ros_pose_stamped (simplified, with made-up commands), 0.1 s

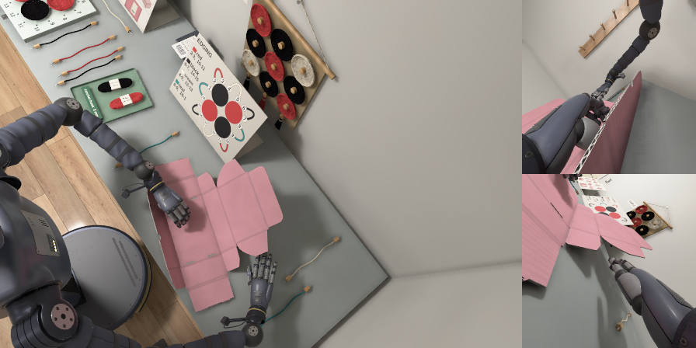R 634 -396 821, 58 15 -80, 37 83 42, 28, tips 55 104 75, 27 144 97, 4 150 106, -17 145 97, -40 123 85. L 454 -57 821, 13 -65 -75, -14 74 -66, 23, tips 16 -33 119, 21 -71 125, 4 -71 125, -12 -72 121, -27 -74 109. Camera 382 -348 2169, 31 21 -93, 85 -49 17
right_pose: {position: {x: 0.6341, y: -0.3964, z: 0.8210}, orientation: {x: 0.249, y: 0.916, z: 0.157, w: 0.274}}
right_gripper: {position: 0.0282}
right_thumb: {thumb_x: 0.0552, thumb_y: 0.1036, thumb_z: 0.0746}
right_index: {index_x: 0.0266, index_y: 0.1436, index_z: 0.0967}
right_middle: {middle_x: 0.0044, middle_y: 0.1501, middle_z: 0.1063}
right_ring: {ring_x: -0.0174, ring_y: 0.1448, ring_z: 0.0973}
right_little: {little_x: -0.0397, little_y: 0.1228, little_z: 0.0850}
left_pose: {position: {x: 0.4540, y: -0.0575, z: 0.8208}, orientation: {x: -0.087, y: 0.931, z: -0.351, w: 0.038}}
left_gripper: {position: 0.0227}
left_thumb: {thumb_x: 0.0158, thumb_y: -0.0334, thumb_z: 0.1194}
left_index: {index_x: 0.0209, index_y: -0.0711, index_z: 0.1253}
left_middle: {middle_x: 0.0039, middle_y: -0.0710, middle_z: 0.1251}
left_ring: {ring_x: -0.0124, ring_y: -0.0719, ring_z: 0.1213}
left_little: {little_x: -0.0272, little_y: -0.0736, little_z: 0.1093}

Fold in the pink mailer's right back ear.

right_pose: {position: {x: 0.6373, y: -0.3970, z: 0.8186}, orientation: {x: 0.249, y: 0.916, z: 0.157, w: 0.272}}
right_gripper: {position: 0.0285}
right_thumb: {thumb_x: 0.0561, thumb_y: 0.1040, thumb_z: 0.0741}
right_index: {index_x: 0.0269, index_y: 0.1430, index_z: 0.0964}
right_middle: {middle_x: 0.0044, middle_y: 0.1532, middle_z: 0.1021}
right_little: {little_x: -0.0397, little_y: 0.1229, little_z: 0.0849}
left_pose: {position: {x: 0.4546, y: -0.0561, z: 0.8044}, orientation: {x: -0.091, y: 0.932, z: -0.350, w: 0.037}}
left_gripper: {position: 0.0545}
left_thumb: {thumb_x: 0.0158, thumb_y: -0.0021, thumb_z: 0.1225}
left_index: {index_x: 0.0215, index_y: -0.0711, index_z: 0.1254}
left_middle: {middle_x: 0.0039, middle_y: -0.0713, middle_z: 0.1253}
left_ring: {ring_x: -0.0124, ring_y: -0.0720, ring_z: 0.1214}
left_little: {little_x: -0.0271, little_y: -0.0735, little_z: 0.1094}
